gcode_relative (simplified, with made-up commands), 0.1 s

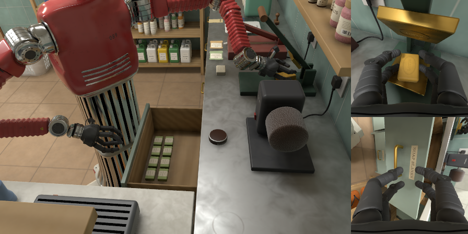R 247 -90 150, 47 72 -52, 28 44 85, 24, tips 19 -20 146, 18 20 146, -18 20 147, -18 -20 146. L 504 662 272, 40 80 -44, 90 -44 1, 37, tips 18 27 147, 18 -27 147, -18 -28 147, -18 28 147. Camera 1081 -366 963, -63 44 -64, 62 78 -7

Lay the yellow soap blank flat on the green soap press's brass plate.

T1 G91 G1 X0.0 Y0.0 Z0.0 A0.0 B0.0 C0.0 S24.3
T2 G91 G1 X0.0 Y0.0 Z0.0 A0.0 B0.0 C0.0 S37.8
T2 M100 (middle) 0.0 1.0 -0.1
